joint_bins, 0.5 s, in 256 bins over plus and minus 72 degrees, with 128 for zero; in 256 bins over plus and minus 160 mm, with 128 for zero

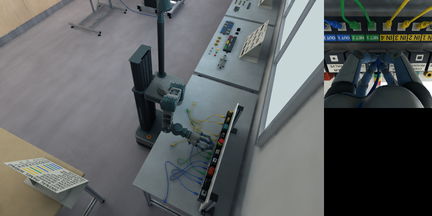R joints 37 46 54 125 -81 -7 -133, 558 -361 151, 99 0 -15, 11 71 70, 8, tips 0 -16 155, 13 0 155, 0 11 154, -13 0 155. Torso joints 576. Base. Camera 498 -1027 1385, -25 54 -81, 91 41 -1

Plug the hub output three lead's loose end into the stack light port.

126 126 128 125 129 125 131 0 128 134 123 120 129 120 128 120 120 136 129 121 128 128 128 128
